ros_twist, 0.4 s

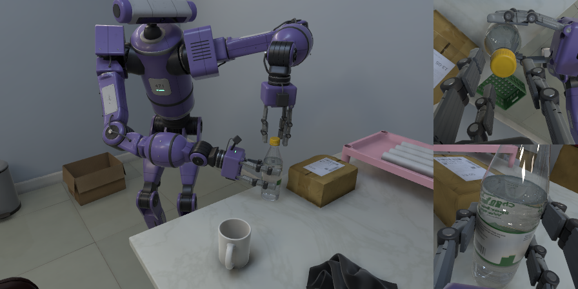R 451 482 93, 12 98 -17, 99 -12 0, 61. L 436 476 219, 0 0 -100, 18 -98 0, 44. Camera 1305 401 569, -91 -11 -41, -12 99 0

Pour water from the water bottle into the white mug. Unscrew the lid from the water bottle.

right_twist: {linear: {x: 0.001, y: 0.003, z: 0.000}, angular: {x: 0.00, y: 0.00, z: 0.00}}
right_gripper: {position: 0.052}
left_twist: {linear: {x: -0.001, y: 0.000, z: -0.002}, angular: {x: 0.00, y: 0.00, z: 0.00}}
left_gripper: {position: 0.021}
